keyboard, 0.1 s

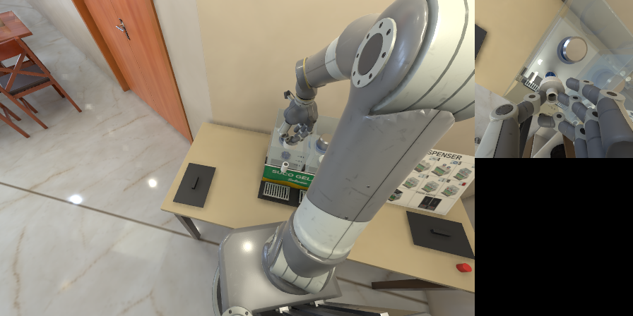R 225 592 516, 6 100 3, 94 -6 34, 18, tips 0 -25 177, 30 31 178, 0 16 178, -30 -16 152. Base. Camera 921, 0 82 57, 100 0 0

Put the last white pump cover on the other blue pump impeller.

> f7 x15
